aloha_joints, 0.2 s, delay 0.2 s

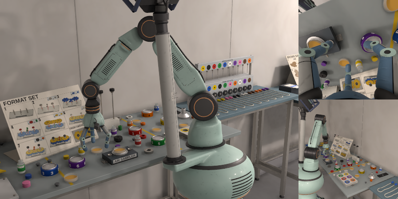R joints -53 23 111 -10 41 18, 261 360 933, 0 -1 -100, 74 67 -1, 87, tips 0 -52 147, 45 26 146, -45 26 147. Torso joints 269. Base. Camera -1051 988 1539, 79 -55 -27, -58 -81 -2
[-0.918, 0.408, 1.946, -0.173, 0.716, 0.308, 0.61, 0.000, -0.052, 0.147, 0.045, 0.026, 0.146, -0.045, 0.026, 0.147, 0.269, 0.000, 0.000, 0.000]

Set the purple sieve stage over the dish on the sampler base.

[-0.962, 0.586, 1.714, -0.161, 0.764, 0.513, 0.62, 0.000, -0.052, 0.147, 0.045, 0.026, 0.146, -0.045, 0.026, 0.147, 0.269, 0.000, 0.000, 0.000]
